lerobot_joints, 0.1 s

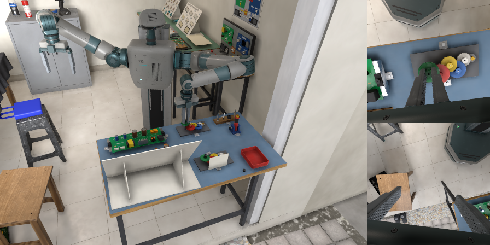R joints -2 121 28 110 -52 100 -148, 405 -446 343, 0 0 -100, 0 100 0, 128. L joints 115 53 -113 134 -82 78 -79, 437 247 70, 0 0 -100, -40 92 0, 13. Torso joints 577. Base. Camera 1703 266 1013, -80 -2 -60, -5 100 3
{"right_j1.pos": -2.5, "right_j2.pos": 121.4, "right_j3.pos": 28.1, "right_j4.pos": 109.7, "right_j5.pos": -51.6, "right_j6.pos": 99.6, "right_j7.pos": -148.2, "right_grip.pos": 100, "left_j1.pos": 114.6, "left_j2.pos": 52.7, "left_j3.pos": -113.4, "left_j4.pos": 134.3, "left_j5.pos": -81.7, "left_j6.pos": 77.6, "left_j7.pos": -78.7, "left_grip.pos": 10, "t1.pos": 576.9, "forward.pos": 0.0, "left.pos": 0.0, "turn_left.pos": 0.0}

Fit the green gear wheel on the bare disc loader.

{"right_j1.pos": -2.5, "right_j2.pos": 121.4, "right_j3.pos": 28.1, "right_j4.pos": 109.7, "right_j5.pos": -51.6, "right_j6.pos": 99.6, "right_j7.pos": -148.2, "right_grip.pos": 100, "left_j1.pos": 113.8, "left_j2.pos": 52.7, "left_j3.pos": -113.7, "left_j4.pos": 134.3, "left_j5.pos": -82.8, "left_j6.pos": 77.2, "left_j7.pos": -78.6, "left_grip.pos": 0, "t1.pos": 576.9, "forward.pos": 0.1, "left.pos": 0.0, "turn_left.pos": 0.0}
